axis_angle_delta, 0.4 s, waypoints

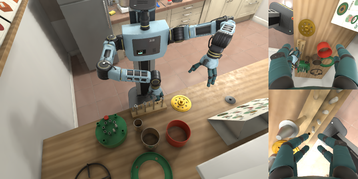R 392 18 818, -5 5 -100, -72 -70 1, 22, tips 18 -19 131, 19 19 131, -19 19 131, -19 -19 131. L 453 261 1050, 9 -18 -98, 89 45 0, 112, tips 19 66 131, 19 -66 131, -19 -66 131, -19 66 131. Base. Camera 967 -118 1650, -63 -1 -78, 10 99 -9

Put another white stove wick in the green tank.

right position: 0.1 -0.1 -2.7; rotation: 0.51 -0.52 0.68 0.7; gripper: 2.2; index: 0.0 -0.1 0.0; middle: 0.0 -0.1 0.0; ring: 0.0 0.1 0.0
left position: 0.0 0.0 0.0
base: 0.0 0.0 0.0
